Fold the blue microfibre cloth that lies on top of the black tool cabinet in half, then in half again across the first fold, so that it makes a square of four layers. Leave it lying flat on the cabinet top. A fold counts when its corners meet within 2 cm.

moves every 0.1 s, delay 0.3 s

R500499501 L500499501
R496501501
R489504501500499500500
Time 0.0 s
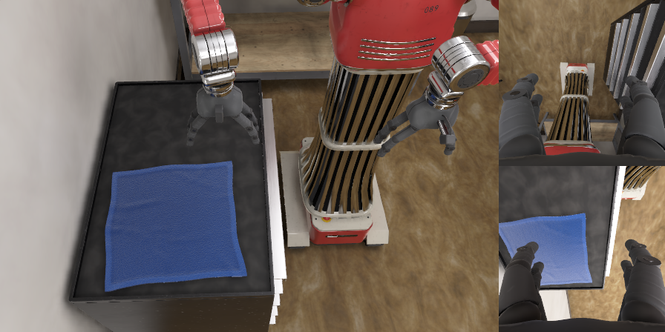C557 R487678388500600500600500504126t518426647i518574647m482574647r482426647e469603467 L593679382500600500400500496126t518574647i518426647m482426647r482574647e670633408

R476511501
R463518501500498500500
R455526501500498500500
R456530501500498500500
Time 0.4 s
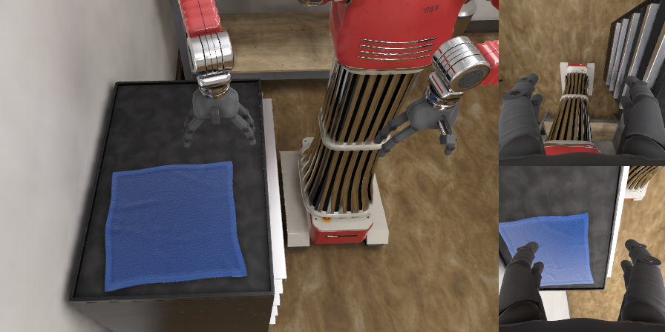C557 R483679388500600500600500505126t518426647i518574647m482574647r482426647e469604468 L593679382500600500400500496126t518574647i518426647m482426647r482574647e670633408

R459534501500498501500
R464537501500498501500
R470540501499498501500
R478540501499498500500
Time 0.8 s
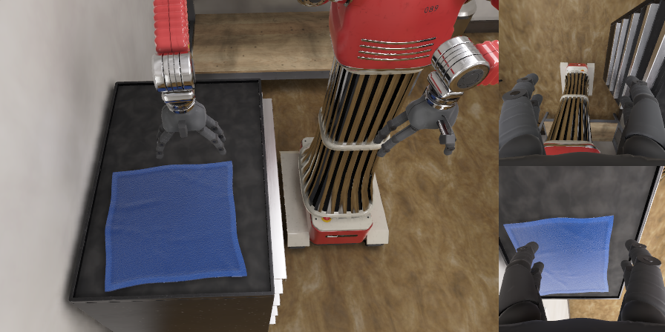C557 R465692388501600500600499507126t518426647i518574647m482574647r482426647e464613468 L593679382500600500400500496126t518574647i518426647m482426647r482574647e670633408

R486536501500498500500
R492530501500498501500
R497521501499498501500
R499512501
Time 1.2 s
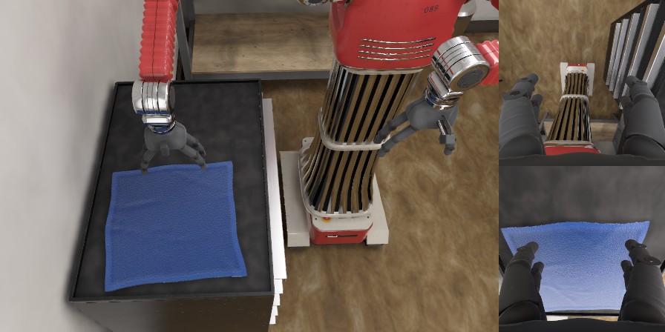C557 R453709389501600500599499511126t518426647i518574647m482574647r482426647e462622466 L593679382500600500400500496126t518574647i518426647m482426647r482574647e670633408

R500505501
hold
hold
hold
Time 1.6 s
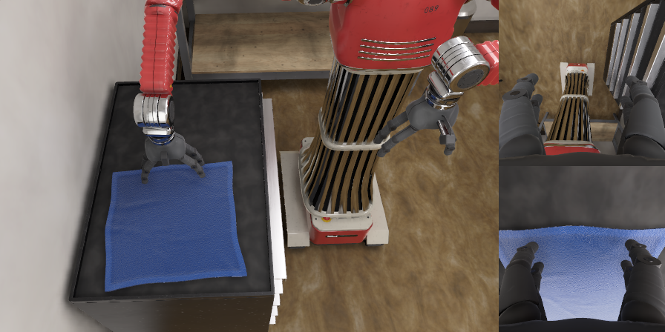C557 R452718389500600500599500513126t518426647i518574647m482574647r482426647e461625463 L593679382500600500400500496126t518574647i518426647m482426647r482574647e670633408

R500499501
hold
R500498501
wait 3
R501500501
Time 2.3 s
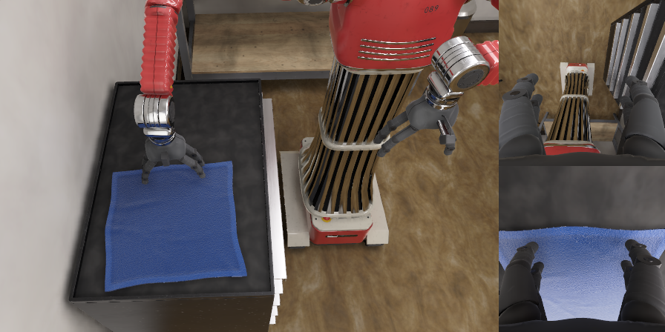C557 R452718389500600500599500513126t518426647i518574647m482574647r482426647e461626463 L593679382500600500400500496126t518574647i518426647m482426647r482574647e670633408

R501502500
R501504500
R501504500
R501504500
R501504500
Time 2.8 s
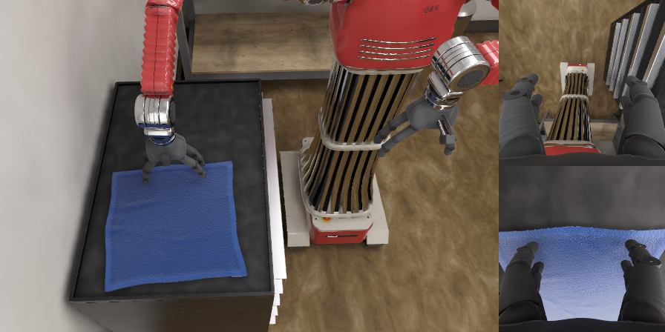C557 R452719389500600500599500513126t518426647i518574647m482574647r482426647e461626463 L593679382500600500400500496126t518574647i518426647m482426647r482574647e670633408

R500504501
R500504501
R500505501
R500504501
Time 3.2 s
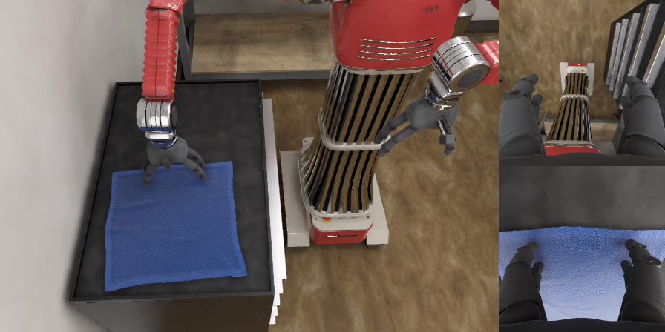C557 R452721388500600500599500513126t518426647i518574647m482574647r482426647e462626462 L593679382500600500400500496126t518574647i518426647m482426647r482574647e670633408

R500504501
R500499501
R500498501
hold
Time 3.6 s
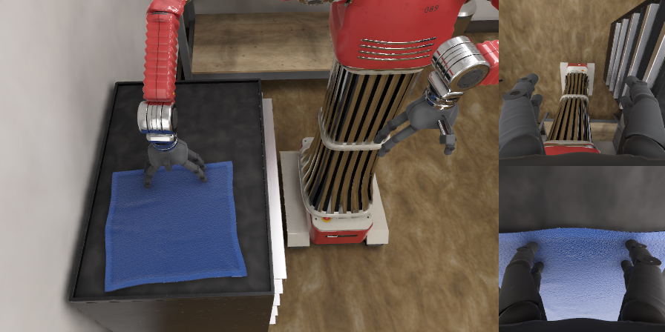C557 R452723388500600500599500513126t518426647i518574647m482574647r482426647e462627461 L593679382500600500400500496126t518574647i518426647m482426647r482574647e670633408

hold
hold
hold
R500499502
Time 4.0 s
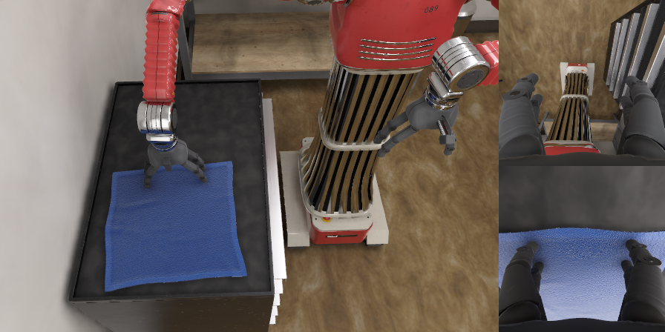C557 R452723388500600500599500513126t518426647i518574647m482574647r482426647e462627461 L593679382500600500400500496126t518574647i518426647m482426647r482574647e670633408

R500500504
R499500509
R499500515
R499500520
R499500524
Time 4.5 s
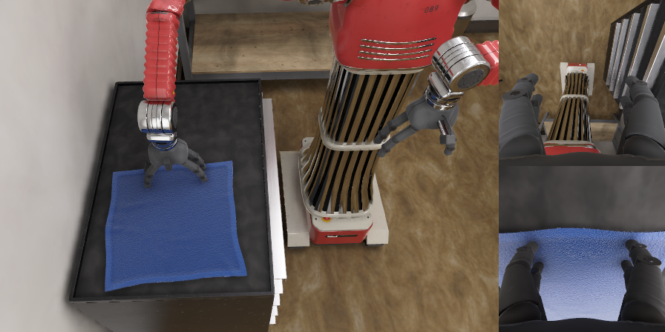C557 R452723389500600500599500513126t518426647i518574647m482574647r482426647e461627462 L593679382500600500400500496126t518574647i518426647m482426647r482574647e670633408

R499501527
R500501527
R500500527
R499500527
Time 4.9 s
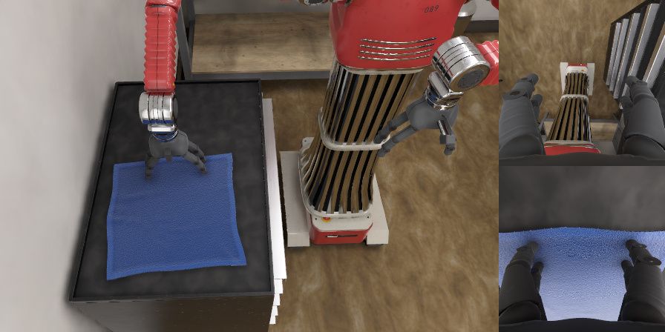C557 R452723396500600499599500513126t518426647i518574647m482574647r482426647e458629470 L593679382500600500400500496126t518574647i518426647m482426647r482574647e670633408

R498501528
R498501528
R499500526
R499500523
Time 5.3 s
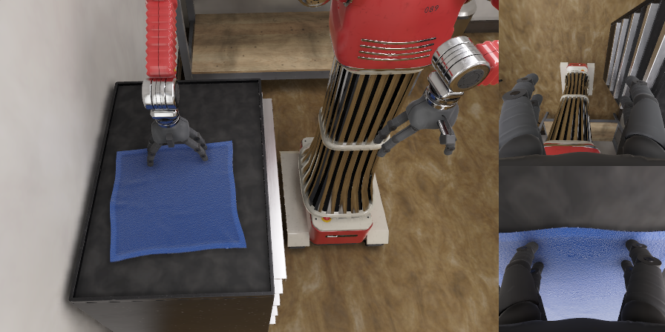C557 R452723407500600499599500513126t518426647i518574646m482574647r482426647e458624479 L593679382500600500400500496126t518574647i518426647m482426647r482574647e670633408

R499501519
R500501513
R500500509
Ri500499500
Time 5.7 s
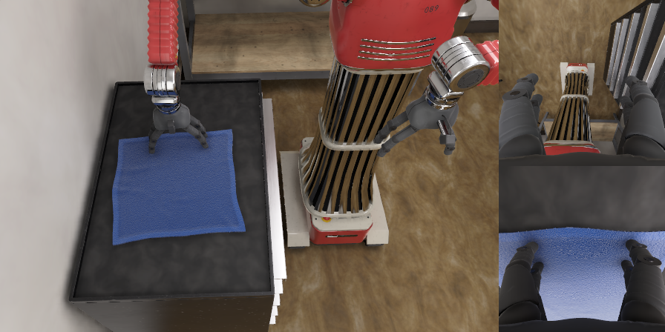C557 R451723417500600499599500513126t518426647i518574646m482574647r482426647e460616483 L593679382500600500400500496126t518574647i518426647m482426647r482574647e670633408

hold
Ri500499501
hold
R501496500t500503500i500496500m500497500r500503500
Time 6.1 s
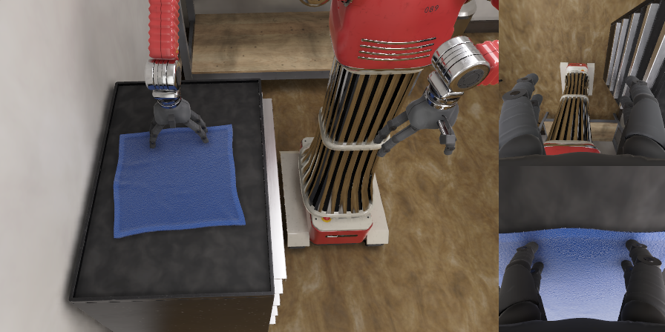C557 R451723421500600500599500513126t518426647i518574646m482574647r482426647e461613485 L593679382500600500400500496126t518574647i518426647m482426647r482574647e670633408

R503485497t500507500i500492500m500493500r500507500
R505477493t500510500i500490500m500490500r500510500
R508476489t500510500i500490500m500490500r500510500
R511480486500498500500t500509500i500490500m500490500r500510500
R512483482500495501500t500507500i500490500m500490500r500510500
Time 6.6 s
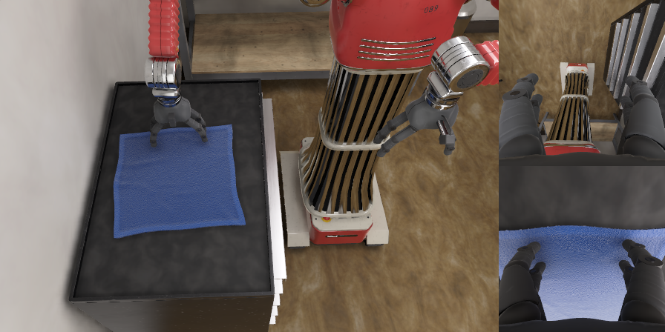C557 R452719420500600500599500513120t518431647i518568647m482569647r482431647e462612485 L593679382500600500400500496126t518574647i518426647m482426647r482574647e670633408

R512485481500491502500t500505500i500489500m500489500r500511500
R513487480500486503500t500505500i500489500m500489500r500511500
R514489480499484504500t500506500i500489500m500489500r500511500
R514490479499483504500t500507500i500489500m500489500r500511500
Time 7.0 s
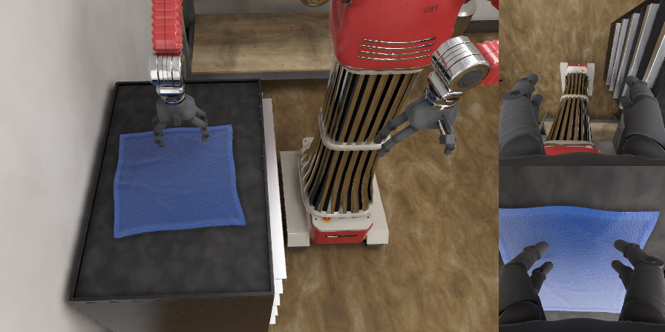C557 R457711413499600500598501518097t518443647i518555647m482556647r482444647e463610484 L593679382500600500400500496126t518574647i518426647m482426647r482574647e670633408

R514492478500483504500t500508500i500489500m500489500r500511500
R514493477500483504500t500509500i500489500m500488500r500512500
R514494478500484505500t500509500i500489500m500488500r500512500
R514494478501484505500t500509500i500488500m500488500r500512500
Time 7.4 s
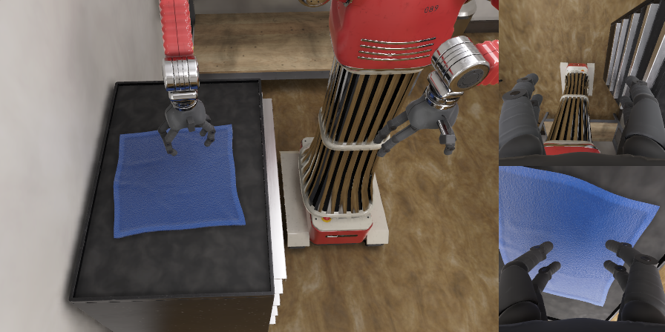C557 R462707404493600499591507541076t518450647i518542647m482543647r482457647e463611479 L593679382500600500400500496126t518574647i518426647m482426647r482574647e670633408

R515495478501484504500t500509500i500494500m500495500r500505500
R515496476501483504500t500509500i500494500m500495500r500506500
R515496476501483505500t500510500m500496500r500504500
R515497477502483505500t500504500i500498500m500499500r500501500
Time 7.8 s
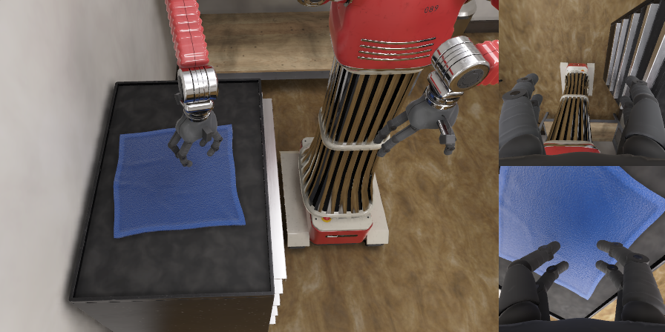C557 R468705394486599498578512562051t518461647i518529647m482529647r482471647e465611470 L593679382500600500400500496126t518574647i518426647m482426647r482574647e670633408

R516498477502483505500t500513497i500480494m500480494r500519494
R516500477502484504500t500502500i500499500m500498500r500501500
R516501477502484504500t500503500
R515502477502484505500m500508502
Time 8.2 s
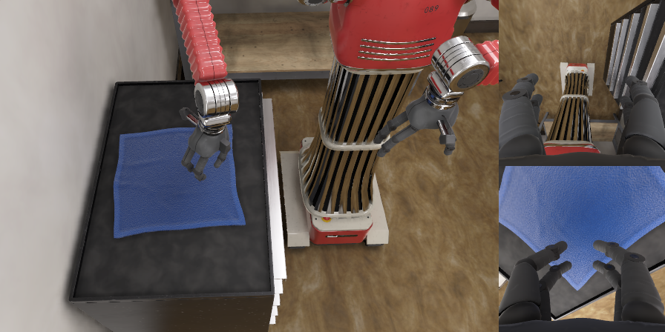C557 R475704383480598497558515580038t518471647i518525647m482525647r482475647e470608458 L593679382500600500400500496126t518574647i518426647m482426647r482574647e670633408

R516503477503483505500
R516504477503483505500i500501500r500499500
R515506478503484505500
R514508479503485505500
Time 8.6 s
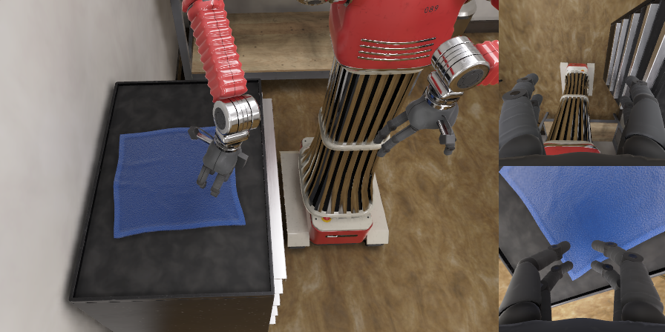C557 R481706373474596495536515592031t518476646i518523647m482523647r482477647e478607446 L593679382500600500400500496126t518574647i518426647m482426647r482574647e670633408

R514510480504484505500e512514478
R512513483504484505500e508518481
R508514488504485505500e510514483
R506512492505485505500e511508486
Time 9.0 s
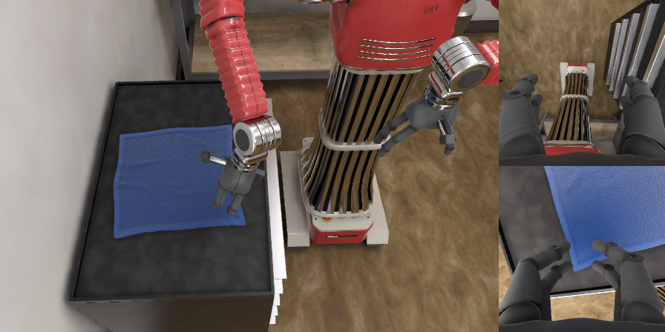C557 R488709363468594494512511599032t518476646i518524647m482524646r482476647e487608434 L593679382500600500400500496126t518574647i518426647m482426647r482574647e670633408

R504508495504486505500e508507489
R502506498503489504500e502507495
R500503500502493502500e499506498
R500500501501497501500
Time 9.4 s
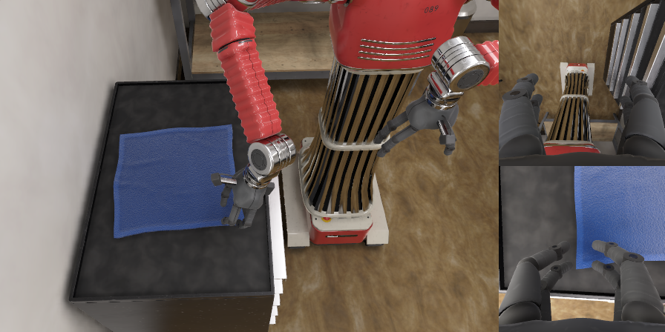C557 R491715357462592493488503599032t518476646i518524647m482524646r482476647e491614427 L593679382500600500400500496126t518574647i518426647m482426647r482574647e670633408

hold
hold
hold
R499500502
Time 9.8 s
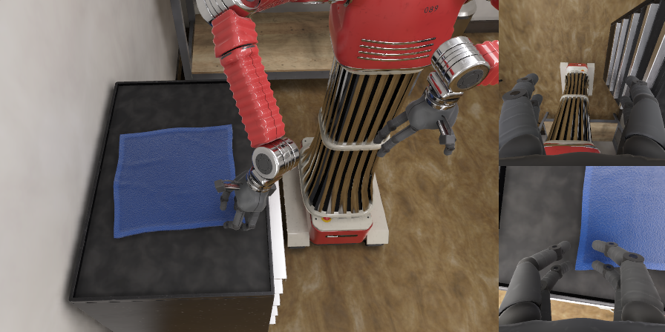C557 R492717357460591492479500598032t518476646i518524647m482524646r482476647e492616425 L593679382500600500400500496126t518574647i518426647m482426647r482574647e670633408

R499501503
R499502505
R499502505500499500500
R499502505
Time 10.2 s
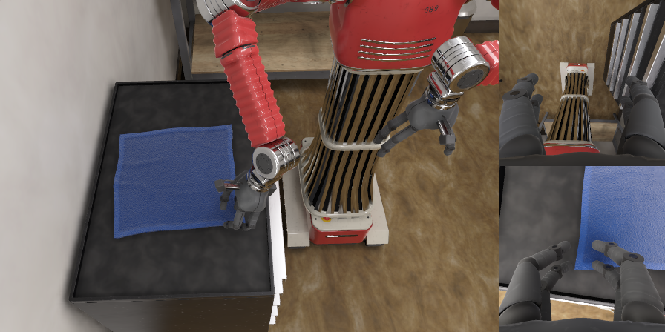C557 R491717357460591492479500598032t518476646i518524647m482524646r482476647e492616425 L593679382500600500400500496126t518574647i518426647m482426647r482574647e670633408

R499502505
R499502506
R499503505
R500504503
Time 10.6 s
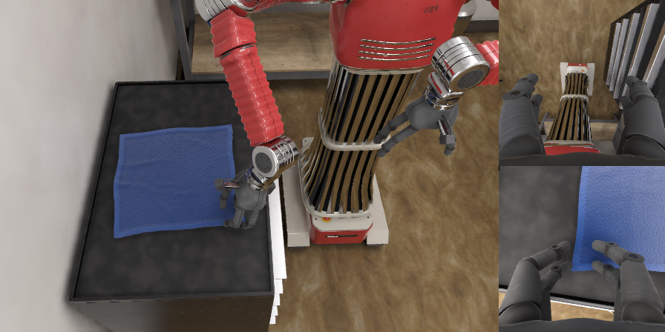C557 R491719359460591491478500598032t518476646i518524647m482524646r482476647e491616426 L593679382500600500400500496126t518574647i518426647m482426647r482574647e670633408

R500504501500499500500
R500504500
R500504501
R500499501
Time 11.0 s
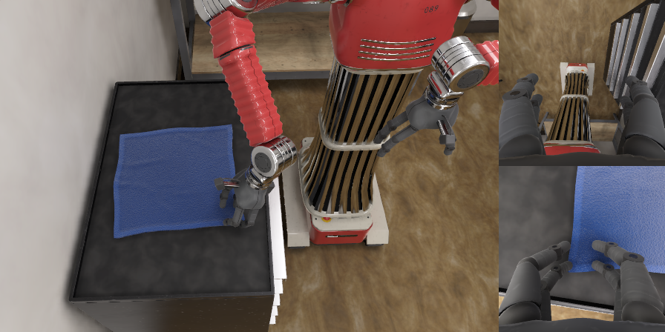C557 R491721360460591491478500598032t518476646i518524647m482524646r482476647e490617426 L593679382500600500400500496126t518574647i518426647m482426647r482574647e670633408

hold
hold
Rr500499500
Rm500500501
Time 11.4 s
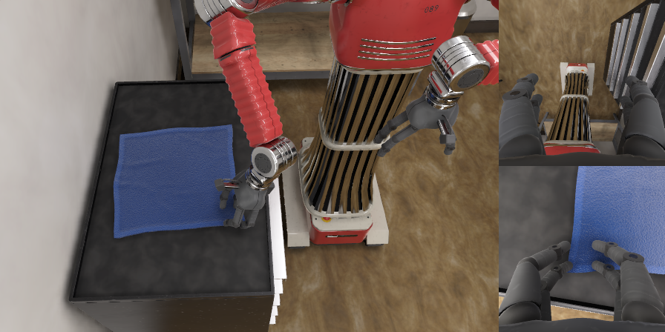C557 R491721360460591491478500597032t518476646i518524647m482524646r482476646e490617426 L593679382500600500400500496126t518574647i518426647m482426647r482574647e670633408

hold
Ri500499500
Rt500503500i500495499m500497500r500503500
R500501501t500505500i500494500m500495500r500504500
R500502501m500495500r500504500
Rt500505500i500495500m500495500r500504500
Rt500505500i500495500m500495500r500504500
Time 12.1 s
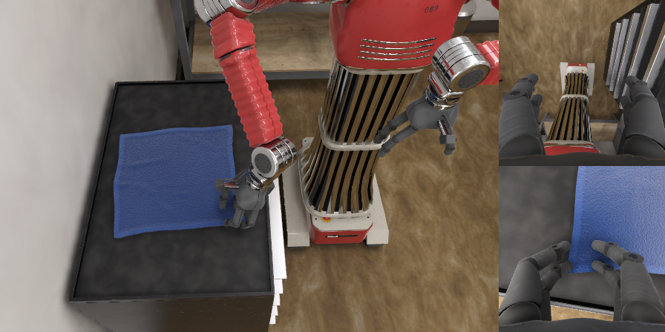C557 R491721360460591491478500597030t518477646i518522647m482524647r482477646e490617426 L593679382500600500400500496126t518574647i518426647m482426647r482574647e670633408

Ri500495500m500495500r500504500
Rt500505500i500495500m500495500r500504500
Rt500504500i500495500m500496500r500504500
Rt500504500i500495499m500496500r500504500
